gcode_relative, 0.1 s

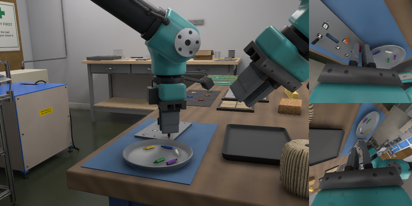R 692 -192 138, -12 67 -73, -79 38 49, 14. L 732 -8 35, 0 1 -100, -65 -76 -1, 12. Camera 249 -349 224, 77 60 -22, 62 -79 -2

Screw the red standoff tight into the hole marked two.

T2 G91 G1 X0.0 Y0.0 Z0.0 A0.1 B-0.1 C11.4 S12.0
